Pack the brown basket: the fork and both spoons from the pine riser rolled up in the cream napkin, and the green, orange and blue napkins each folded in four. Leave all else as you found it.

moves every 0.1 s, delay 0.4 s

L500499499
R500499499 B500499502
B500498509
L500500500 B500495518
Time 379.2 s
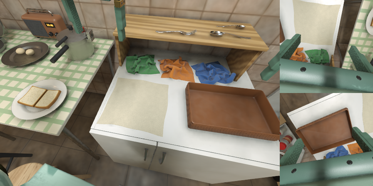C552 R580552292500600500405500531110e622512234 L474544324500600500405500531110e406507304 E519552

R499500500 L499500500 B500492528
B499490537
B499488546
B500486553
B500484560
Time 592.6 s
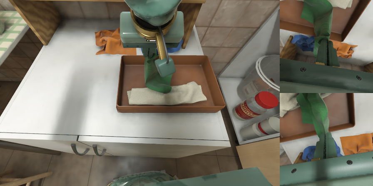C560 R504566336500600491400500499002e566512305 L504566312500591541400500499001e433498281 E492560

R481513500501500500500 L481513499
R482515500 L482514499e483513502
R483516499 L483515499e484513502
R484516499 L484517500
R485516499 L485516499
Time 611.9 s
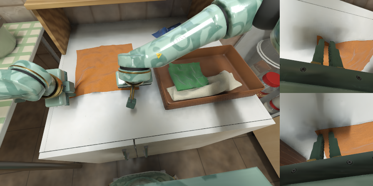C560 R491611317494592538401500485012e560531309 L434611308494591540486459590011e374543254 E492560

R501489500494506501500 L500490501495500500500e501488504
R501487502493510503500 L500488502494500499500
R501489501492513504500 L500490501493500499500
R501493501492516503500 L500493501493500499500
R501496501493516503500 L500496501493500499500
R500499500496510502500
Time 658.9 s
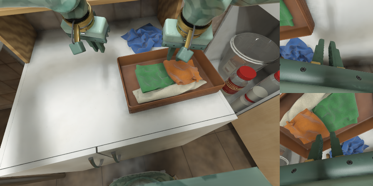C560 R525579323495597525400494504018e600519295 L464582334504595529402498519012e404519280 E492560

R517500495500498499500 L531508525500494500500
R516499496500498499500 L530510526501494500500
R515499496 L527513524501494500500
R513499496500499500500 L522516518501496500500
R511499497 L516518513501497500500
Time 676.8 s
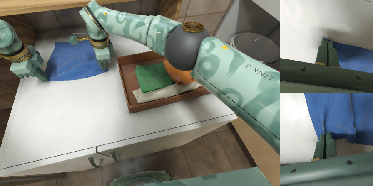C560 R457612339487599496463499593002e523549299 L400612325500600500479500598002e376540258 E492560

L499502501
R500502501
R500502502
hold
L499502501
R500502501
hold
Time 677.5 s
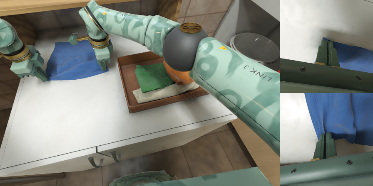C560 R457612339487599495463500593002e522549298 L400612325499600500479500598002e376540258 E492560

hold
hold
R500497497500503500500 L500497496
R501492493500506500500 L501492493500499500500
R503484489500508500500 L502484489
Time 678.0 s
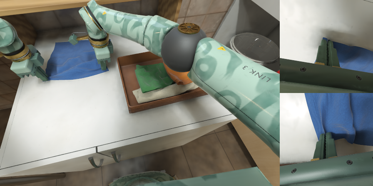C560 R457612339487599495463500593002e521549298 L400612326500600500479500598002e376540259 E492560

R504478486500508501500e522495511 L503478486500499500500
R503476485500507501500 L503476486
R503476486500504500500 L503475487499499499500
R503472486500502500500 L503471486500499499500e494484489
R502468485501501500500 L502468485501500500500
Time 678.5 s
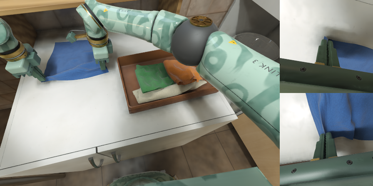C560 R457609337487599496470499595002e526547301 L401609323499600501478499598002e375538256 E492560

R502465484502500500500 L502465484501500501500
R502465484502500500500 L501464485502500501500
R502465485502500501500 L502465486502500500500
R502465485502500501500 L502465485502500500500
R502466485502500501500 L502467485502500501500
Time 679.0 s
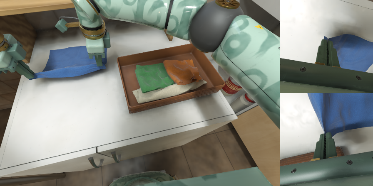C560 R459593329486599499477497597002e535541305 L402593315499600502477498597002e371531249 E492560

R503468484502500500500 L503468485503500501500
R504470485502500500500 L504470485
R503471486502500500500 L504471486502500500500
R503472486502500501500 L504472486502500500500
R503473485503500501500 L504473485502500501500
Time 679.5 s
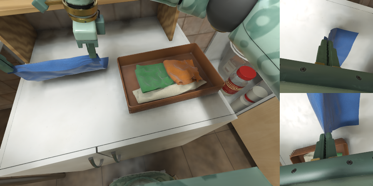C560 R460574321485599504477493597002e540530306 L403575307498600507477493597002e368525240 E492560

R504474484503500500500e503487498 L504474484502500501500
R504474482502500500500 L505474483502500500500
R504478481501500500500 L505478481502500500500
R505482480501500500500 L505482480
R505487479 L505487480
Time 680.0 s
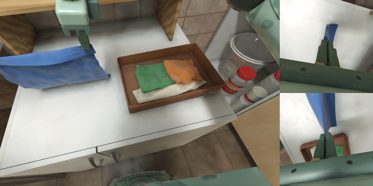C560 R462560313484598509477488596002e542521305 L405560299497599511477488597002e367521234 E492560

R505490480 L505490481e499494488
R504493481 L505493481e498497488
R504494481 L505494481e498501491
R504496480 L505496480e497506492
R505497481 L504496481
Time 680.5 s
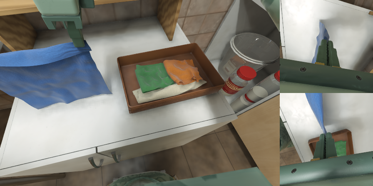C560 R464550304483598511477486596002e544514304 L407550290496599514477486596002e366518228 E492560

R504498483 L504497484
R503498487 L503498488
R502499493 L502500493
hold
hold
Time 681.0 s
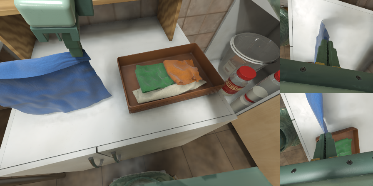C560 R467548293484598511477486596002e545513304 L409548279496599514477486596002e365519222 E492560

hold
hold
hold
hold
hold
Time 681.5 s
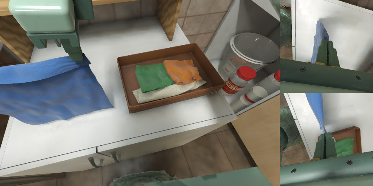C560 R468548291484598510477486596002e545512304 L410548277496599513477486596002e364520221 E492560

hold
hold
hold
hold
hold
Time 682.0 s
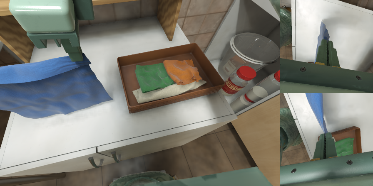C560 R467548291484598510477486596002e545512304 L410548277496599513477486596002e364520221 E492560

hold
hold
hold
R499503504 L499503504
R498508509 L498507509
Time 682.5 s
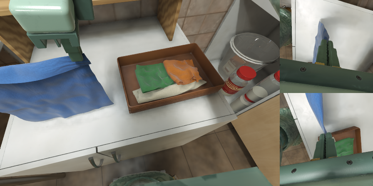C560 R467548291484598510477486596002e545512304 L410548277496599513477486596002e364520221 E492560

R496512515 L497512514
R496515519 L496515518501500500500
R496516520 L495517520
R495517521 L495517521
R495517521499500500500 L495516520499500500500
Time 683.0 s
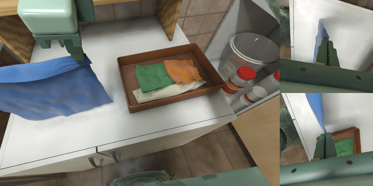C560 R467550294484598510477486596002e545513304 L409550280496599513477487596002e364520222 E492560

R496516520 L495516520
R496517520498500500500 L495517520498500499500
R496517520498500500500e495514502 L495517520498500499500
R495517520497500500500e494515502 L495517520498500500500
R495517520497500500500 L496517519498500500500
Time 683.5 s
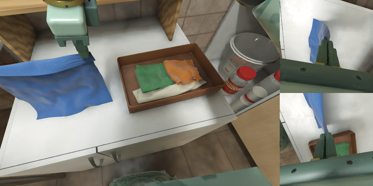C560 R464559305484598509477487596002e544519305 L407559291497599512477488597002e365522227 E492560

R496517520498500499500 L496516519498499499500
R496516520499500499500 L495516519498500499500
R496517519498500500500 L495518519498500500500
R496518519498500500500 L495518519498500500500
R496518519498500500500 L496518519498500500500
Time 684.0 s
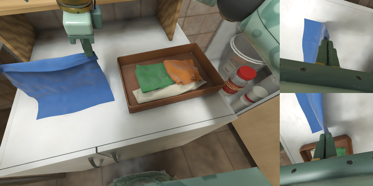C560 R461568315485599504476493597002e542525306 L404568301498600507477492597002e366523235 E492560

R496518519 L496517518498500500500
R496517519499500500500 L495517518
R496516517498500499500 L496516517499500499500
R497513513 L497513513499500499500
R498509509 L498509508499500500500
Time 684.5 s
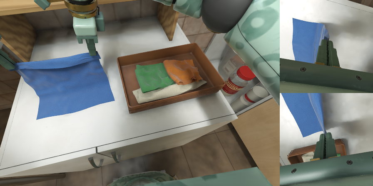C560 R459577325486599500476497597002e537530305 L402577311499600503477497597002e369526244 E492560

L499504504
hold
R500499499
hold
hold
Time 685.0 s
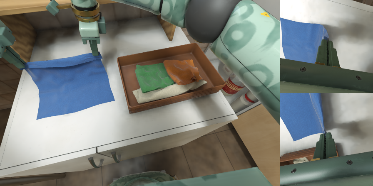C560 R457585333487599497476499597002e530534303 L400585319500600500477500597002e372529251 E492560

hold
R502500495500499500500 L503499493500499500500
R504501491500498500500 L505500487500498500500e496496492
R506502486500497499500 L507502481500497500500
R507503483499496499500 L508504477500496500500
R507506480499496499500 L508506475
R507508479 L508507476
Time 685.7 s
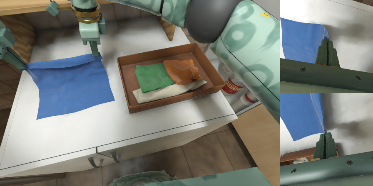C560 R457585332487599497476499597002e531534303 L400585318500600500476500597002e372529251 E492560

R507510480 L508510477499499499500
R506512480 L508512477
R505515480e509514502 L507514478
R506516481e508515501 L505515480
R505515482e507514501 L505516482
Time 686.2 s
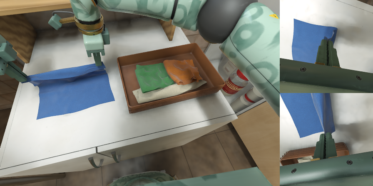C560 R461588323488599496470500595002e537536306 L404589306499600501472499596002e368530243 E492560

R504515484 L505515484
R504516486 L505516485
R504516487 L504515486
R503514488 L504514488
R503513490 L503513490
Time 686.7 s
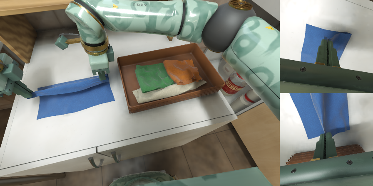C560 R464596314488599496470500595002e543543307 L407596297500600500471500596002e366533237 E492560

R503512493 L502512492
R502511494 L502511493
R501510496 L501509496
R501509498 L500509498
R500508501 L500508501
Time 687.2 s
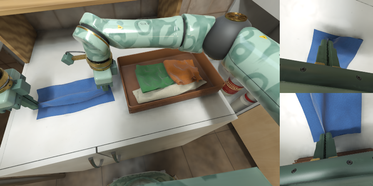C560 R466604308488599496470500596002e545548307 L409605290500600500471500596002e365536233 E492560

R499508502 L500508502
R499507503 L499507503
R500506503 L499506504
R500507502
R500502501
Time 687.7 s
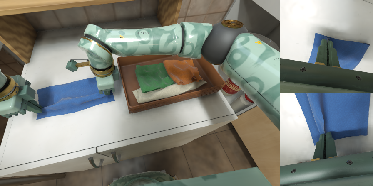C560 R466609307488599496470500596002e546552306 L409610289500600500471500596002e365538233 E492560

hold
hold
R502502496500500500530 L501500495500500500530
R503502491 L502500491
R503502490 L503500490
R502502493 L502500493
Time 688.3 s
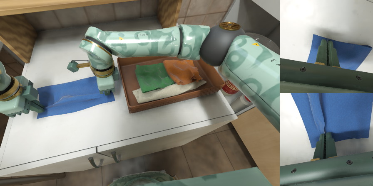C560 R465611308488599496470500595002e545553306 L409612290500600500471500596002e365539235 E492560

R501502496 L501500496
R501502497
hold
hold
hold
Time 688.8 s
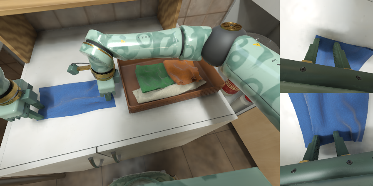C560 R466611305488599496470500595031e546553306 L410612287500600500471500596032e364539233 E492560

R500497500501500499500
R500494500501500498500
R500494500
hold
hold
hold
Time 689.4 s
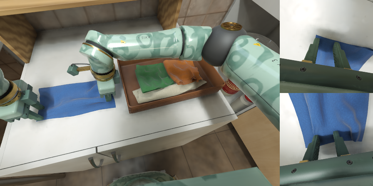C560 R466611305488599496470500595032e546553306 L410612286500600500471500596032e364539232 E492560

R500499496501501498516
R500499492502503496500
R499498489502503494500
R499499489501503494500
R499501491501502495500
